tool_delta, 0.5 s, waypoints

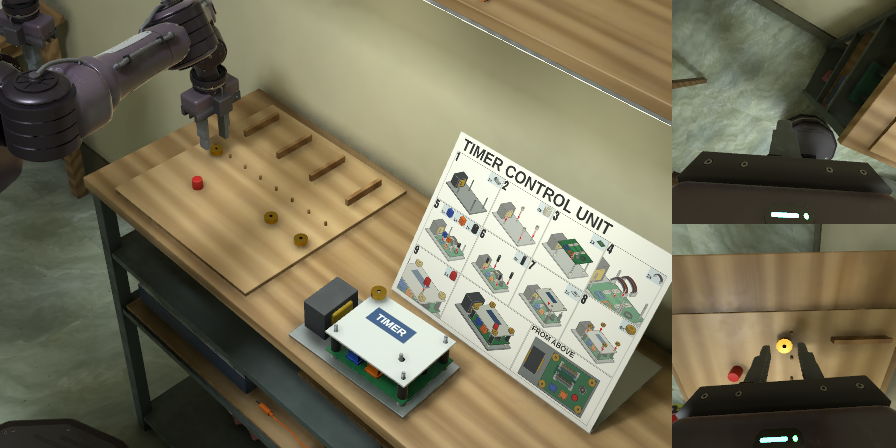R -240 1257 1671, 0 100 0, 68 0 73, 38. L -599 1172 1787, 0 100 0, 89 0 -45, 0. Base. Camera 1307, 0 66 75, 100 0 0

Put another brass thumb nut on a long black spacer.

R499500523499500499462 L500500500500500500501
